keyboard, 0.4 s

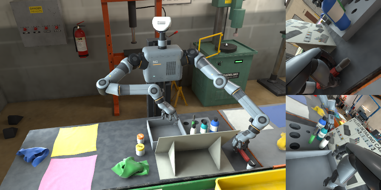R 141 810 1069, 0 100 -2, 79 -1 -61, 74, tips 16 2 123, 28 92 125, 6 93 125, -13 40 67. L 563 944 933, 2 98 -17, 99 0 14, 41, tips 17 -18 124, 26 -76 125, 6 -76 125, -13 -40 66. Base. Camera 1782, -2 50 87, 100 4 0

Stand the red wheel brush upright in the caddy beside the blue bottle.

L> x17 thumb 0 -8 0 index 0 6 0 middle 0 7 0
